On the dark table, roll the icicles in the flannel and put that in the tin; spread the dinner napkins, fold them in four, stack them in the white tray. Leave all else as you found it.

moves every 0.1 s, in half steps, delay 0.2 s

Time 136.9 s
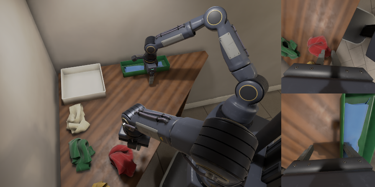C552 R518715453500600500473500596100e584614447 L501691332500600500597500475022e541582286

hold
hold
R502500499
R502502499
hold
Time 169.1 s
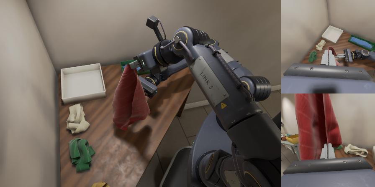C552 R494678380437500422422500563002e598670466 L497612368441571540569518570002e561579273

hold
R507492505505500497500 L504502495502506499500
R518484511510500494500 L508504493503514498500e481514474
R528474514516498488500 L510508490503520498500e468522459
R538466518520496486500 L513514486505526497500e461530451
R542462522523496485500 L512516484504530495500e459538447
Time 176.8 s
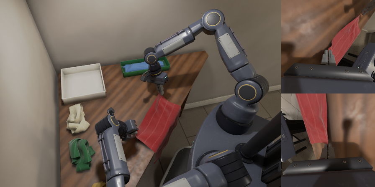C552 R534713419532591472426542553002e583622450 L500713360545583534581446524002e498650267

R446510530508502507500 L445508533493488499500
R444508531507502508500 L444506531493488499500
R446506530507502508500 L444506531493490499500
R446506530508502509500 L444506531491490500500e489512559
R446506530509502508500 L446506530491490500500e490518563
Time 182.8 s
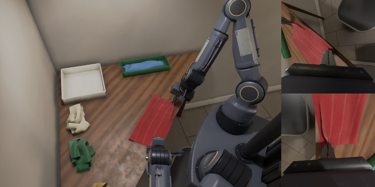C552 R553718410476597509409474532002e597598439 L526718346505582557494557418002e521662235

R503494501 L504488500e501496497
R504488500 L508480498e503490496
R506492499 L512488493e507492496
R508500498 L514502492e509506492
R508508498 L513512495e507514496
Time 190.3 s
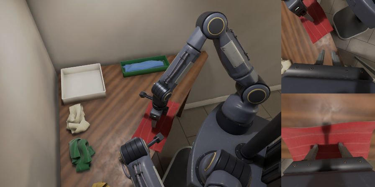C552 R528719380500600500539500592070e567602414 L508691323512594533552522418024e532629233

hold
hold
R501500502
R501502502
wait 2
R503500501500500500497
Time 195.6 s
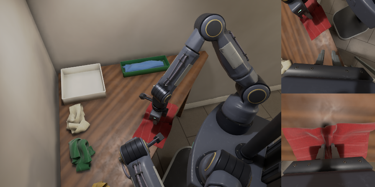C552 R528720380500600501539500592015e567602413 L508691323512594533552522418024e532629233

hold
R503502501500500500497
hold
R503500501500500500497
hold
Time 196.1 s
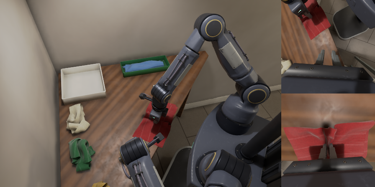C552 R528720381500600500539500592008e567602413 L508691323512594533552522418024e532629233

hold
hold
R503500501500500500497
hold
hold
hold
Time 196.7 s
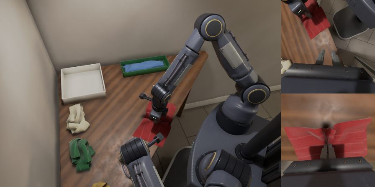C552 R528720381500600500539499592003e567602413 L508691323512594533552522418024e532629233

R502490499
R502480499500500500505
R503474501
R501470502
R501470502
R502472499498500501505
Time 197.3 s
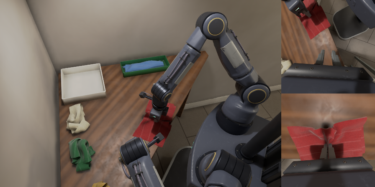C552 R528717380500600500539499592003e569601414 L508691323512594533552522418024e532629233

R503472501
R503470501
R501470502
R503472501e513494507
R503474501e511494508
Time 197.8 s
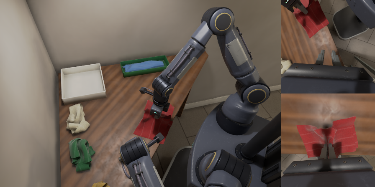C552 R528708380500600500539500592004e574596415 L508691323512594533552522418024e532629233

R503478501e509494504 Le496506500
R502486499
hold
hold
hold
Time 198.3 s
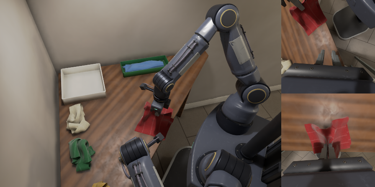C552 R528703380500600500539500592004e577595416 L508691323512594533552522418024e532630232

hold
hold
hold
R502500503
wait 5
R502510499
R502522499
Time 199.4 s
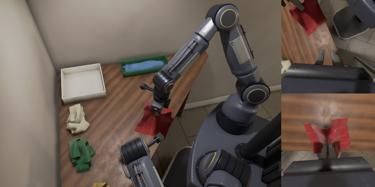C552 R528703381500600500539500592004e577595416 L508691323512594533552522418024e532630232

R503530501
R503532501
R503530501
R503526501
R503514501
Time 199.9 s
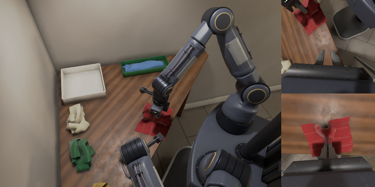C552 R528711381500600500539500592004e572598415 L508691323512594533552522418024e532630232

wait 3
R503500501500500500540
R503500501500500500540
R503500501500500500540
R503498501500500500540
R503498501500500500540
R503498501500500500540
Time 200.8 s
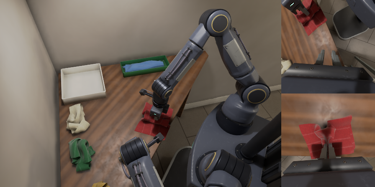C552 R528713381500600500539500592004e571599415 L508691323512594533552522418024e532630232

R503498501500500500540
R502498499500500500536
hold
hold
R501500502
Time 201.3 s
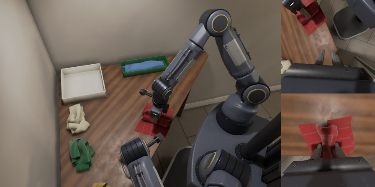C552 R528713381500600500539500592052e571599415 L508691323512594533552522418024e532630232

hold
hold
hold
hold
hold
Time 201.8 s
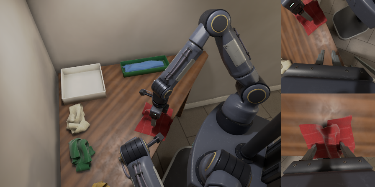C552 R528713381500600500539500592080e571599415 L508691323512594533552522418024e532630232

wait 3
R504494503501496502500 L502502508497494499540
R504488503501492502500 L505504518493488499540
R505480504500490500500 L510506529488480500540
R506474506500486500500 L513508539486474499540
R504472507500484500500 L513510543483470498538
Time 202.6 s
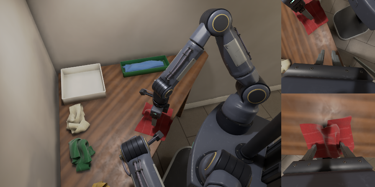C552 R528712381500600500536500593080e572598415 L508691325511595531556520419028e530628235

R506474506500484500500 L511510544483470498500
R505476509500484500500 L513512543486470499500
R507478512500482500500 L514512541486470499500
R508484514500478500500 L513510532487478498500
R508488514500472500500 L509508525491486500500
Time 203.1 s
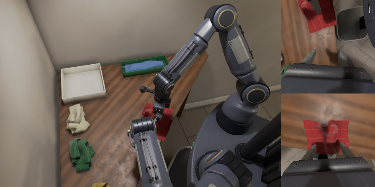C552 R529705383500600500522500597080e577596418 L511695336505598519576508435080e520616251

R508492514500468500500 L510506517494490501500
R509496516500468500500 L508504514496494500500
R509498516500466500500e509508525 L507506512497496499500
R510500517500466500500 L506506510498496501500
R510500517500466500500 L508504509497494502500
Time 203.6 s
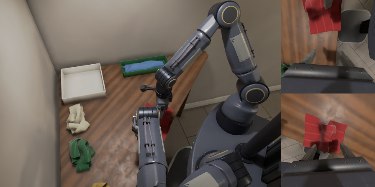C552 R530703386500600500496500600080e580595422 L513697343504599511584503446080e514613263

R510500517500466500500 L509504511497494502500
R511502519500466500500 L509506511497496502500
R511502519500466500500 L509508511497496502500
R508500518500468500500 L508508509496496500500e485510518
R509500520500468500500 L508506509497496499500
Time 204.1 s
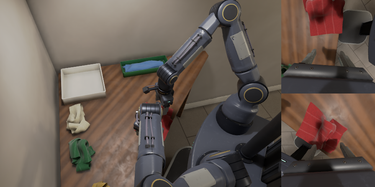C552 R533703392500600500463500593080e583597428 L515699346502600508587502450080e511613268

R509502520500466500500 L507506512498494501500
R511502519500466500500 L509506511497494502500
R511502519500466500500 L509506511497496502500
R511500519500466500500 L509506511497496502500
R510500517500466500500 L508506509496494500500
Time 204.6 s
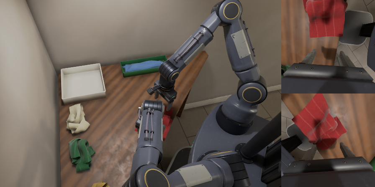C552 R535704397500600500436500576080e586599433 L517702349501600505589501455080e508614274

R509502520500466500500 L506506510
R509502520500466500500 L508506509497496502500
R509500516500470500500 L508506509497496502500
R507500512500476500500e510508517 L507504508498496501500
R505500509500484500500 L505504504
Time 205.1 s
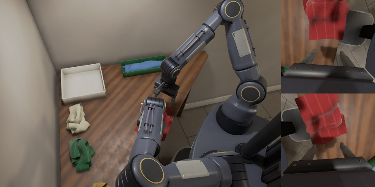C552 R537704402500600500414500551080e590600437 L518704352500600501591500458080e506614280

R505500504500492500500
hold
hold
hold
R494510494501496502500 L503508510498498501500
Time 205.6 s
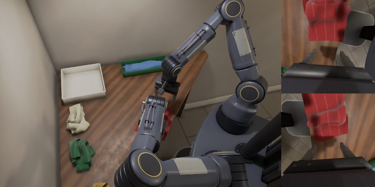C552 R538705404500600500408500539080e592601440 L519705353500600501592500460080e505615282

R486522487501492502500 L503522521
R478534481500486500500 L504536535500498500500
R473542476500482500500 L506542540e471540551
R479540480500486500500 L506538531500498500500
R489530488500492500500 L504530519
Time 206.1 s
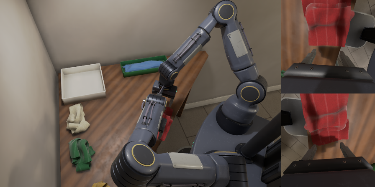C552 R533712401500600500405500530080e583607439 L520712360500600500592500461080e500621292

R496524493 L505524509
R500522496 L502522503
R501522497 L503522501
R502518499 L503518501
R500510500 L502510499
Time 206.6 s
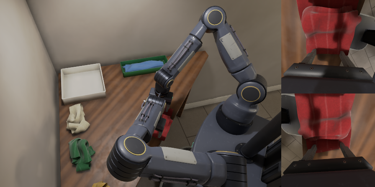C552 R531720399500600500404500527080e577611438 L520719363500600500593500462080e497626297

R502504499
hold
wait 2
R505504509500504500500 L492504493500502500500
R510504517498508501500 L484504488500504500500
R513504523500510500500 L478504485500506500500
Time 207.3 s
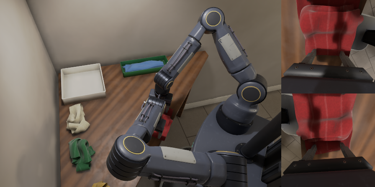C552 R531720399500600500404500527080e576612438 L520720363500600500593500462080e497626297

R514504524500512500500 L477504483500506500500
R514504524500512500500 L476504481500504500500e500508475
R514504524500512500500 L476504481498504501500e499510478
R514504524502510499500 L476504481498506501500
R515504526502510499500 L476504481500506500500
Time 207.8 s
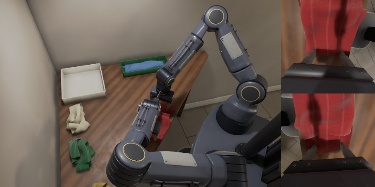C552 R533720404500600499406500535080e580610441 L515720360500600501591500458080e497626292

R515504526500512500500 L474504482500506500500
R514504524500512500500 L477504483498506501500
R514504524500512500500 L480504484
R512504521500510500500e513502511 L480504486500504500500
R508504514e508506509 L487504489
